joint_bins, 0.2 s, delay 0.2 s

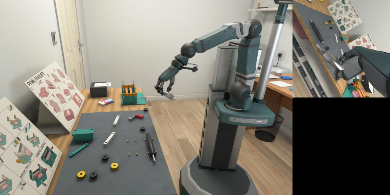R joints 68 -4 116 30 -15, 237 -437 167, -13 -9 -99, 55 -83 0, 19, tips 15 30 124, 24 64 125, 6 64 125. Torso joints 470. Base. Camera 1161 -421 527, -91 -11 -39, -13 99 1

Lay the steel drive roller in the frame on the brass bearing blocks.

128 128 128 128 128 12 128 128 128 128 128 128 128 128 128 128 116 128 130
